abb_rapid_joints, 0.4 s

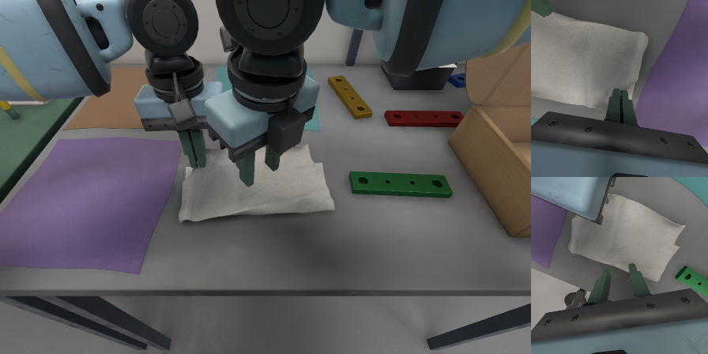R joints 150 14 -101 102 111 -77 45, 454 8 88, 7 6 -100, 64 -77 0, 33. L joints 132 28 -92 94 102 -93 -110, 521 113 36, -8 -1 -100, -7 100 0, 2. Torso joints 310. Base. Head 0 50. Camera 221 0 346, 64 0 -77, 0 -100 0
T_ROB_R: MoveAbsJ [150.5,14.3,-101.1,102.2,111.1,-77.2,44.6], vmax, fine, tool0;
T_ROB_R: g_MoveTo 33.0;
T_ROB_L: MoveAbsJ [132.2,27.9,-91.9,93.5,102.5,-93.3,-110.1], vmax, fine, tool0;
T_ROB_L: g_MoveTo 2.0;
Set_torso [310.2];
Set_base [0.0,0.0,0.0];
Set_head [0.0,49.9];

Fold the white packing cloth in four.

T_ROB_R: MoveAbsJ [148.2,20.3,-100.3,101.8,110.6,-80.0,22.1], vmax, fine, tool0;
T_ROB_L: MoveAbsJ [132.2,27.9,-91.9,93.4,102.5,-93.3,-110.1], vmax, fine, tool0;
T_ROB_L: g_MoveTo 4.6;
Set_base [0.0,0.1,0.0];
